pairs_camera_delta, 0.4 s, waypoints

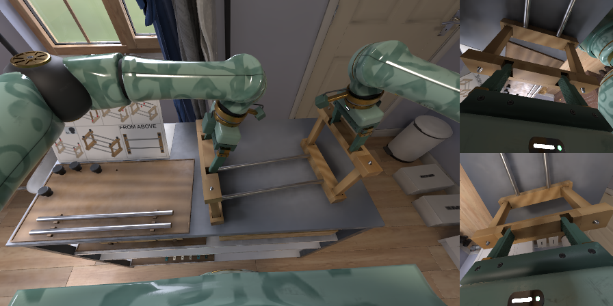R 326 -56 523, 21 54 81, -18 -80 58, 92. L -49 -5 484, -36 60 71, 18 79 -58, 97. Base. Camera 596, 0 -59 -81

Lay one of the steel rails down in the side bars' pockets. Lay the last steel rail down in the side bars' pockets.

R: position x=+0 y=+3 z=+5 rotation rx=+0.1 ry=+0.0 rz=-0.1 grip=+15 | L: position x=+0 y=+4 z=+4 rotation rx=+0.4 ry=+0.3 rz=+0.4 grip=+11 | base forward=+0 left=+0 turn_left=+0.0
